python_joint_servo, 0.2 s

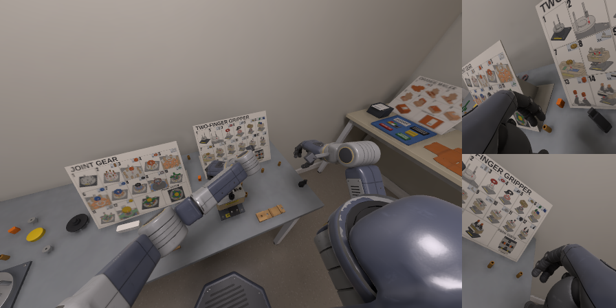R joints 103 42 -65 115 50 -78 -1, 405 -442 253, 17 -2 -99, 97 -17 17, 35, tips 15 22 124, 24 72 126, 6 72 125, -10 40 66, -21 39 60. L joints -34 57 -46 49 -6 -105 100, 512 -113 153, 9 8 -99, -75 -65 -12, 39, tips 8 -22 123, 24 -76 126, 6 -76 125, -10 -41 66, -21 -39 60. Torso joints 662. Base. Head -20 46. Camera 108 -28 725, 65 -24 -72, -34 -94 0
right.servo_j([1.790, 0.734, -1.134, 2.016, 0.868, -1.365, -0.026])
right.gripper.move(0.035)
right.move_thumb(0.015, 0.022, 0.124)
right.move_index(0.024, 0.072, 0.126)
right.move_middle(0.006, 0.072, 0.125)
right.move_ring(-0.010, 0.040, 0.066)
right.move_little(-0.021, 0.039, 0.060)
left.servo_j([-0.590, 0.990, -0.806, 0.853, -0.109, -1.840, 1.739])
left.gripper.move(0.039)
left.move_thumb(0.008, -0.022, 0.123)
left.move_index(0.024, -0.076, 0.126)
left.move_middle(0.006, -0.076, 0.125)
left.move_ring(-0.010, -0.041, 0.066)
left.move_little(-0.021, -0.039, 0.060)
torso.move(0.662)
base.move(0.000, 0.000, 0.000)
head.move(-0.350, 0.800)

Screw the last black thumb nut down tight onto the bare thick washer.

right.servo_j([1.793, 0.734, -1.133, 2.017, 0.871, -1.365, -0.028])
right.gripper.move(0.036)
right.move_thumb(0.015, 0.022, 0.125)
right.move_little(-0.021, 0.040, 0.059)
left.servo_j([-0.666, 1.024, -0.789, 0.772, -0.099, -1.827, 1.776])
left.gripper.move(0.042)
left.move_thumb(0.017, -0.018, 0.124)
left.move_little(-0.021, -0.039, 0.059)
